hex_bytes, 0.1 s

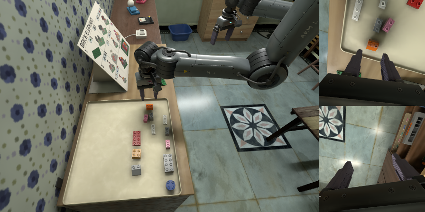R 355 482 854, 0 100 0, -89 0 -45, 94. L -32 531 468, 0 100 0, -97 0 -22, 45. Base. Camera 609, 2 79 61, 100 -3 0

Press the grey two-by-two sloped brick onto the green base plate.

80080080080080080000094F8708218017FD819843800800800
